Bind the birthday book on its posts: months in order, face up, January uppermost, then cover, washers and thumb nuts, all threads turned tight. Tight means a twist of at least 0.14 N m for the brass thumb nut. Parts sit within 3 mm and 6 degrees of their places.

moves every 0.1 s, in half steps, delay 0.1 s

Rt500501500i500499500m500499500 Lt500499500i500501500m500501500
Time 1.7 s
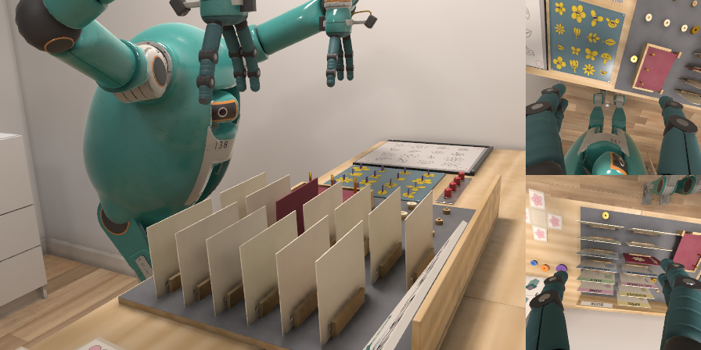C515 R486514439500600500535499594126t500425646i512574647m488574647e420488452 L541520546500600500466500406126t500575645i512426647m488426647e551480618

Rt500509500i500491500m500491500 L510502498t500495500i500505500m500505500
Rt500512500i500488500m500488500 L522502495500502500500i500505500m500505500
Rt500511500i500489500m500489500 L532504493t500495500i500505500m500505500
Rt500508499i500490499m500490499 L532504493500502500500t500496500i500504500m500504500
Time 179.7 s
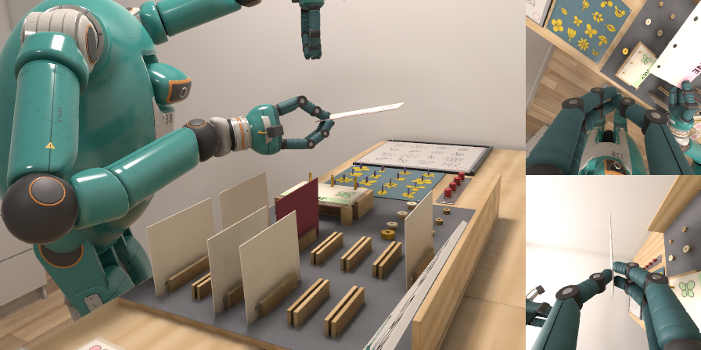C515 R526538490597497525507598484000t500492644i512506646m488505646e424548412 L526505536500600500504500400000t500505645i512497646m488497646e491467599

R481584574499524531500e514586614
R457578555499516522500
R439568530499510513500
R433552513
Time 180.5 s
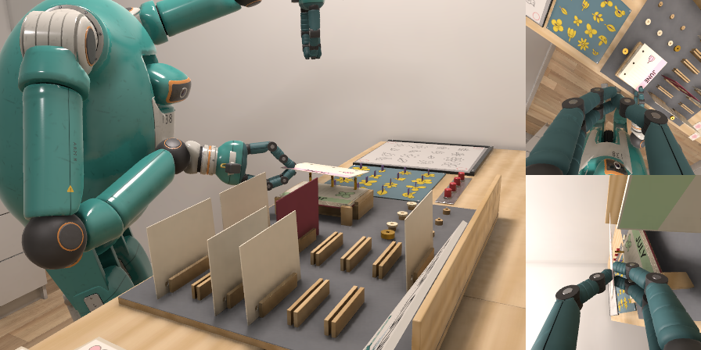C515 R509564506598518508484597485000t500492644i512506646m488505646e416569438 L526505536500600500504500400000t500505645i512497646m488497646e491467599

hold
hold
hold
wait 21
R501506497495496498500
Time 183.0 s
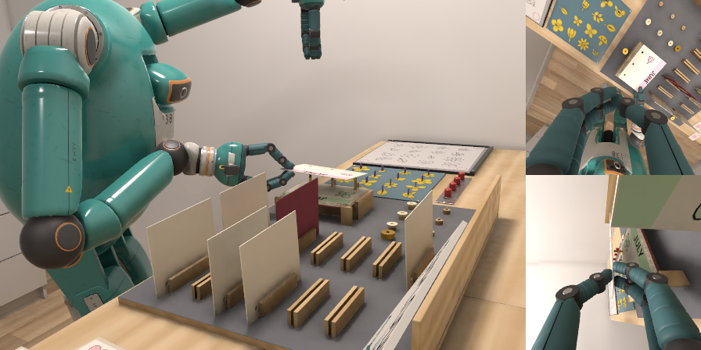C515 R509564506598518508484597485000t500492644i512506646m488505646e415569438 L526505536500600500504500400000t500505645i512497646m488497646e491467599

R503510497489494496500
R501510497490496498500
R500508500490498502500
R501506502488500508500
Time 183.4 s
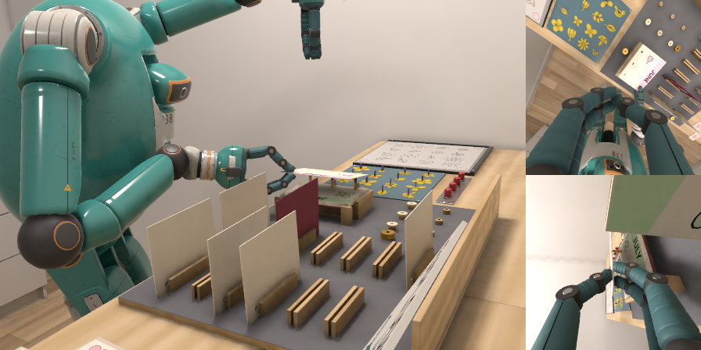C515 R509566505598517510485596478000t500492644i512506646m488505646e416568435 L526505536500600500504500400000t500505645i512497646m488497646e491467599

R503502501486500508500
hold
R500500500496500502500
hold
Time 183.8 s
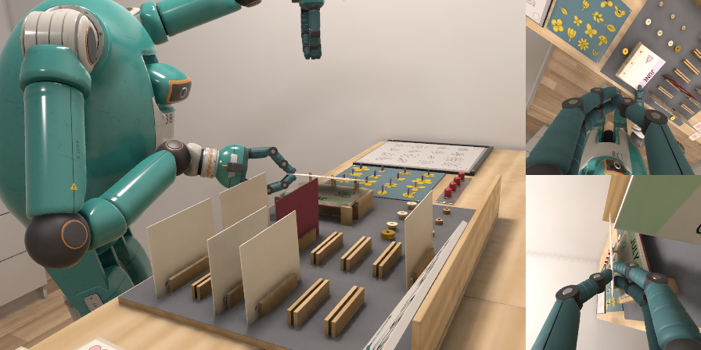C515 R510567506597522509481594471000t500492644i512506646m488505646e418568436 L526505536500600500504500400000t500505645i512497646m488497646e491467599

hold
hold
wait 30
Rt500508497i500494497m500494498
Rt500502499i500498499m500499499
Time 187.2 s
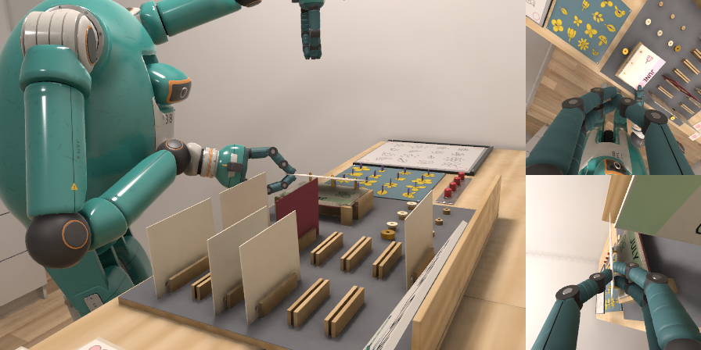C515 R510567506597522509481594471000t500492644i512506646m488505646e418568436 L526505536500600500504500400000t500505645i512497646m488497646e491467599

Rt500499500i500501500m500501500
Rt500498500i500502500m500502500
Rt500497500i500503500m500503500
Rt500495500i500505500m500506500
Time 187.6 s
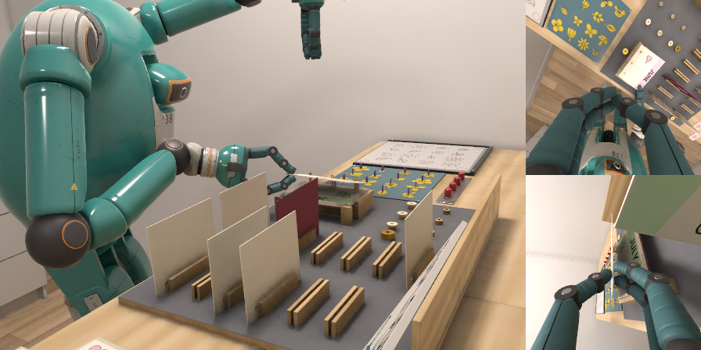C515 R510567506597522509481594471001t500490645i512509646m488507646e418568436 L526505536500600500504500400000t500505645i512497646m488497646e491467599

Rt500495500i500505500m500506500
Rm500505500
hold
hold
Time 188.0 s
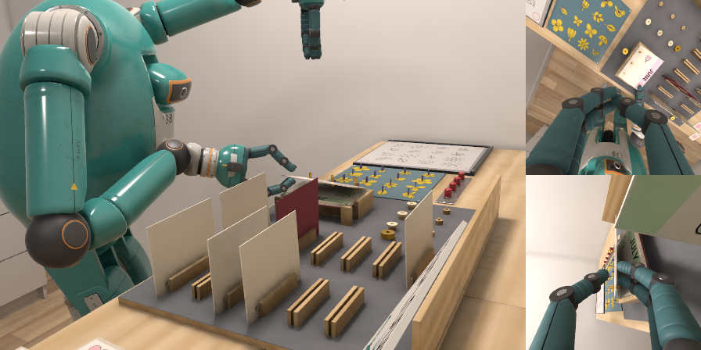C515 R509567506597522509481594471011t500485645i512514646m488513646e418568436 L526505536500600500504500400000t500505645i512497646m488497646e491467599

R495500502
R481498506m500501500
R469496510
R467494510
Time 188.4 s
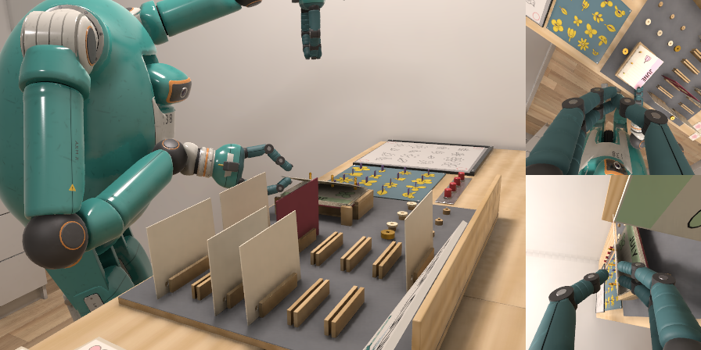C515 R507566507597522509481594471013t500485645i512514646m488514646e417569437 L526505536500600500504500400000t500505645i512497646m488497646e491467599

R475492509i500501500e490500502
R500488500e510498498
R527482492
R550474484
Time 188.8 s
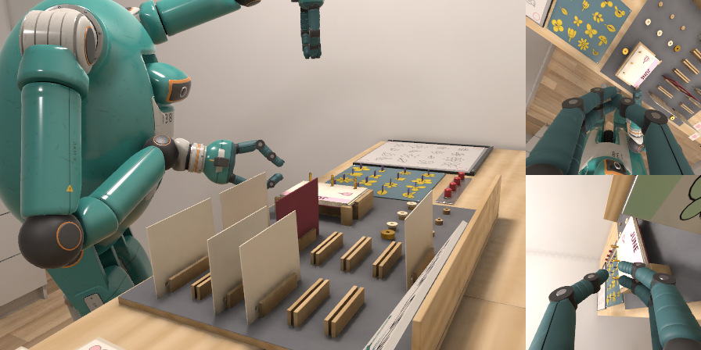C515 R504564507597522509481594471013t500485645i512515646m488515646e415569437 L525505536500600500504500400000t500505645i512497646m488497646e491467599

R568462480
R579456482
R579452480499494498500
R559450471494484492500
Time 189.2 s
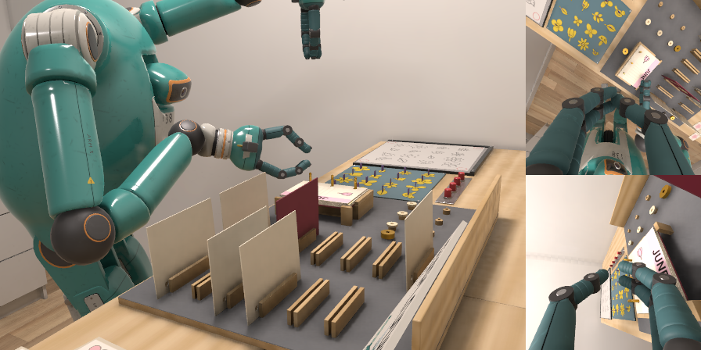C515 R520555503597522509482594471013t500485645i512515646m488515646e428567436 L526505536500600500504500400000t500505645i512497646m488497646e491467599

R537452459488472483500
R515456451486464478500
R499462444484460479500e470382380
R486470434479460479500e458360387
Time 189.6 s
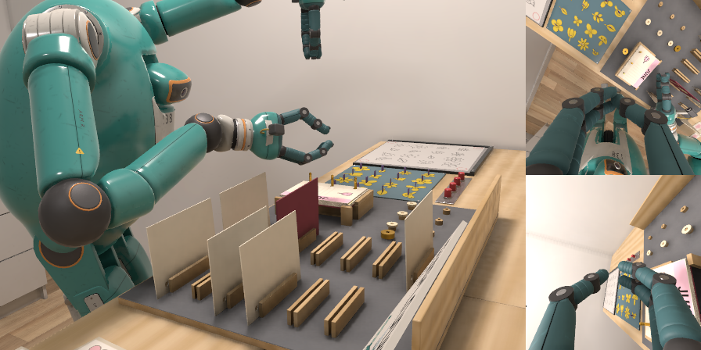C515 R527545494595511529501592460013t500485645i512515646m488515646e433552418 L526505536500600500504500400000t500505645i512497646m488497646e491467599

R477478429474460481500e445358408
R467484423468462484500e422384439
R459492420467464484500e403432469
R455498415464468488500e387490498
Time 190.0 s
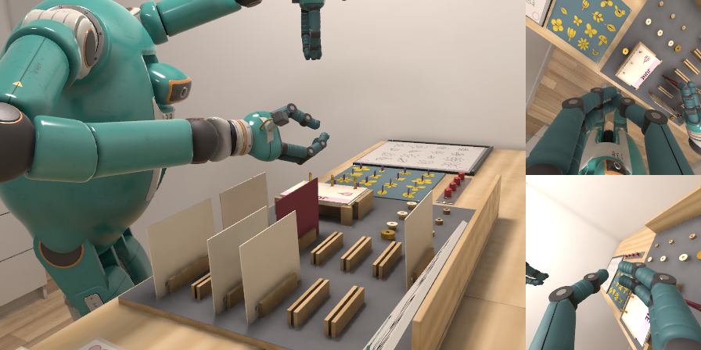C515 R521539479584507554528580446013t500485645i512515646m488515646e421523398 L526505536500600500504500400000t500505645i512497646m488497646e491467599

R453510410461472491500e388534520
R453504405459472488500
R450504404459472488500
R448502405459472488500
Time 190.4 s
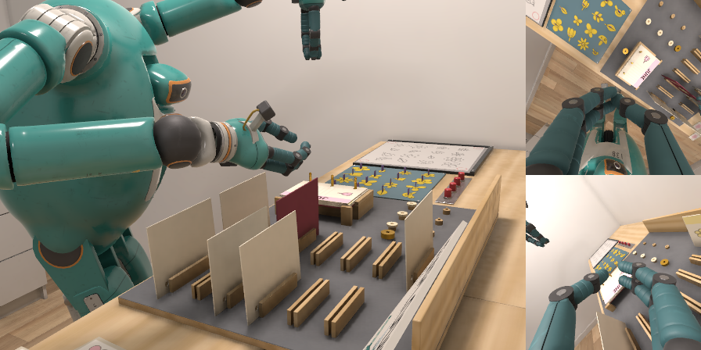C515 R510541459571521567546558433013t500485645i512515646m488515646e398525400 L526506536500600500504500400000t500505645i512497646m488497646e492467599

R448502405459470488500
R451502406459470488500
R451502406459470488500e487476495
R452502408461470487500e494472492
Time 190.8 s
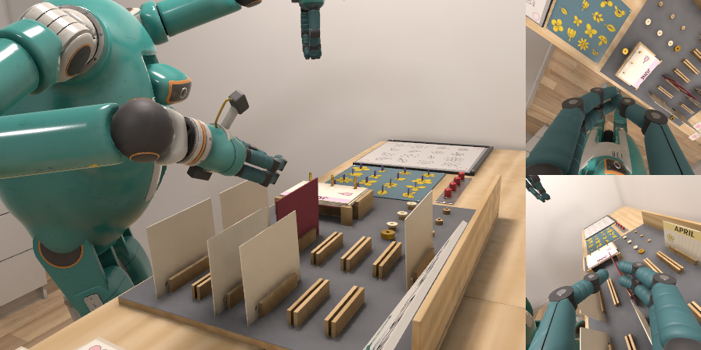C515 R496542435557540572567528431013t500485645i512515646m488515646e388523401 L526505536500600500504500400000t500505645i512497646m488497646e491467599

R452502408461470487500
R451502410460472489500
R455506415462472489500
R466522434470478492500
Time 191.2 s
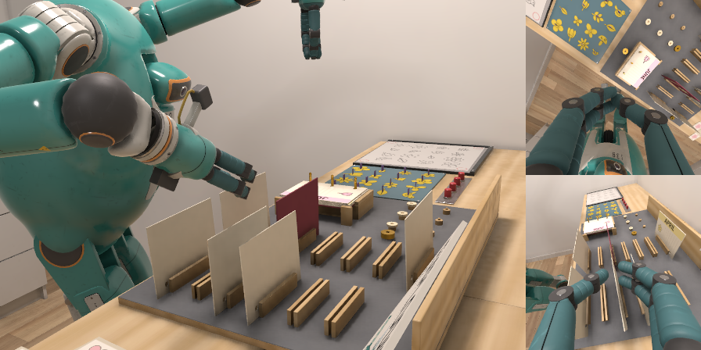C515 R486543417548555569580506440013t500485645i512515646m488515646e387518400 L526506536500600500504500400000t500505645i512497646m488497646e491467599

R478536457480484494500
R491538480489492496500
R498532496
R501518502
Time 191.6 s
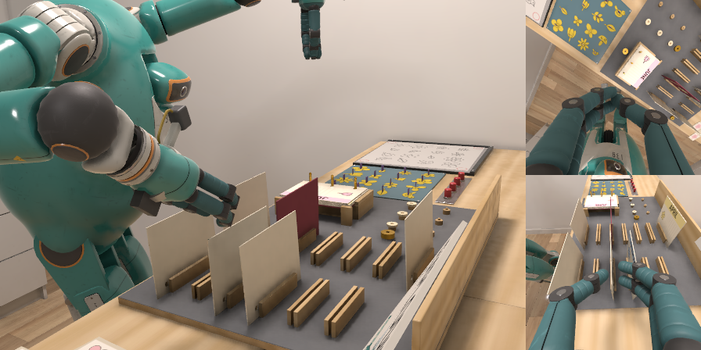C515 R481550408543561566585495448013t500485645i512515646m488515646e388518400 L526505536500600500504500400000t500505645i512497646m488497646e491467599

hold
hold
hold
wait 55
R500512500
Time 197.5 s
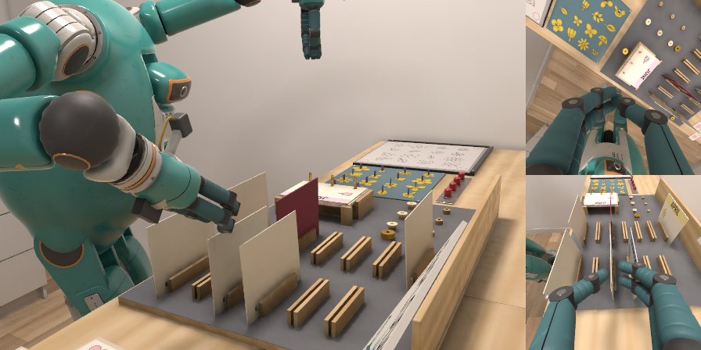C515 R482552409544561566585495448013t500485645i512515646m488515646e388519400 L526505536500600500504500400000t500505645i512497646m488497646e491467599

R499524498
R499530498
R497530499e501506502
R497528499
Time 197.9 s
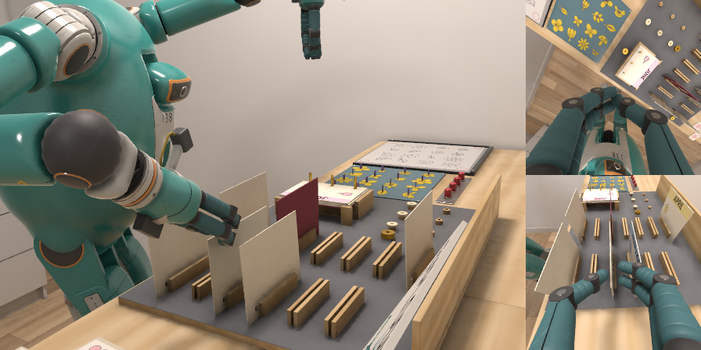C515 R481558408544561566585495448013t500485645i512515646m488515646e388521401 L526505536500600500504500400000t500505645i512497646m488497646e491467599

R500522500t500503500i500497500m500496500
R502510499i500496500
Rt500504500i500496500m500496500
Rt500504500i500496500m500495500
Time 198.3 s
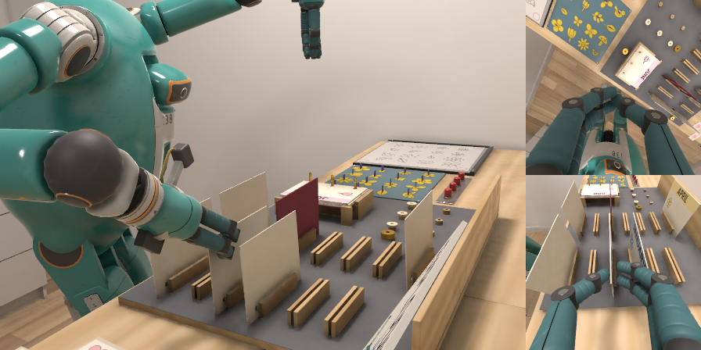C515 R481561408544561566585495448008t500487645i512512646m488512646e388523401 L526505536500600500504500400000t500505645i512497646m488497646e491467599

Ri500496500
Rt500504500i500496500m500495500
Ri500495500m500495500
Rt500501501i500495500
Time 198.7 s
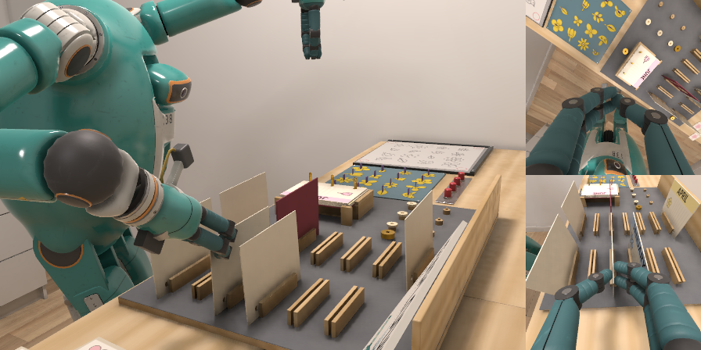C515 R481561408544561566585495448000t500491645i512508647m488507647e388523401 L526505536500600500504500400000t500505645i512497646m488497646e491467599

Rt500504498i500497498m500497498
Rt500509495i500495496m500494496
R501498502t500514492i500492495m500491495
R500484500t500512494
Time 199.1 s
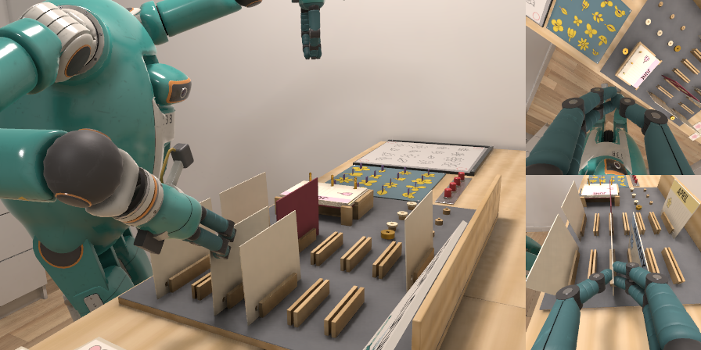C515 R481561408544561566585495448000t500492644i512507646m488506646e388522401 L526505536500600500504500400000t500505645i512497646m488497646e491467599

R500466500
R500446500
R500428500
R500410500
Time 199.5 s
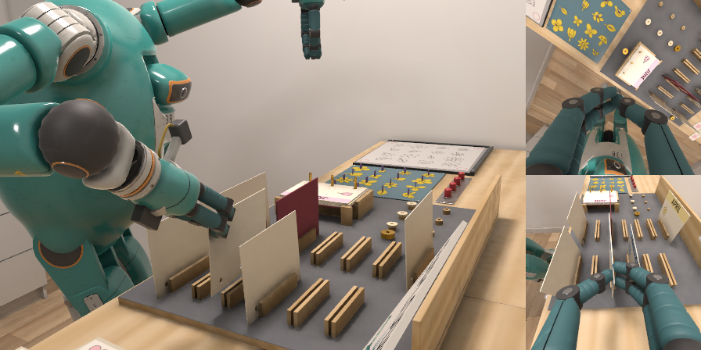C515 R481551408544562566585495448000t500493644i512507646m488506646e388520400 L526505536500600500504500400000t500505645i512497646m488497646e491467599

R500400500
R503398503503500501500e509456487
R508404512507502501500e512460488
R524430533519512503500e508482494
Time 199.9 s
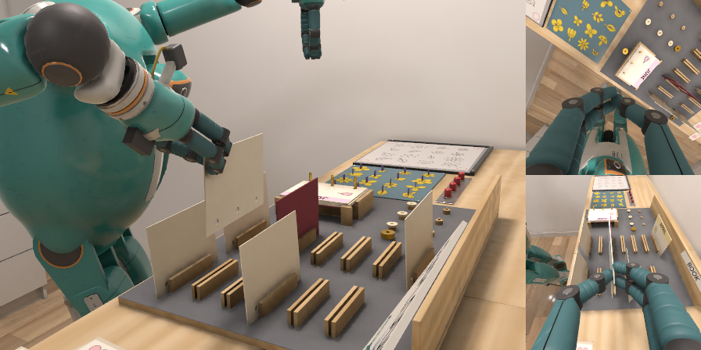C515 R482530409544561566585496448000t500493644i512507646m488506646e388511398 L526505536500600500504500400000t500505645i512497646m488497646e491467599

R539462557533520505500e506506499
R548492573543524507500e503520503
R552508577545526508500
R551514578545526508500
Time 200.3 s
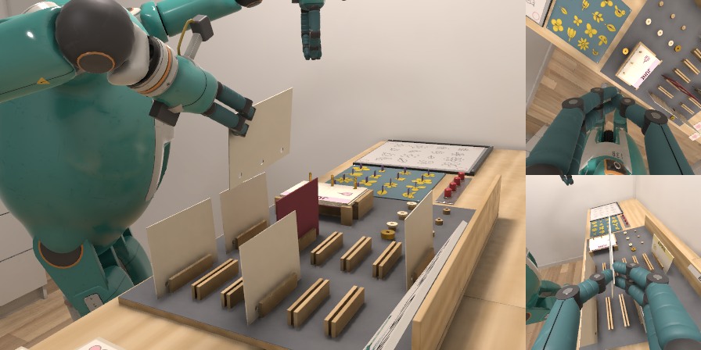C515 R491522422551546573576515437000t500493644i512507646m488506646e390510397 L526506536500600500504500400000t500505645i512497646m488497646e491467599

R551516578545528508500
R551516580545528506500
R552514582546528505500
R551514580547528507500e515536509
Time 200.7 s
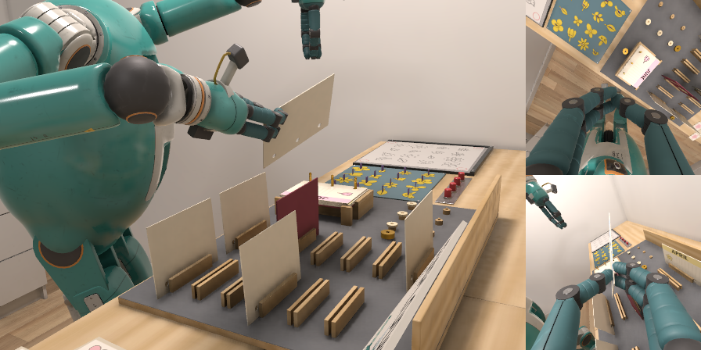C515 R502525439564524573561542433000t500493644i512507646m488506646e390518399 L526505536500600500504500400000t500505645i512497646m488497646e491467599

R551514580545528508500e522530505
R551516580543528507500e533532505
R552514582545528506500
R551516584545528508500
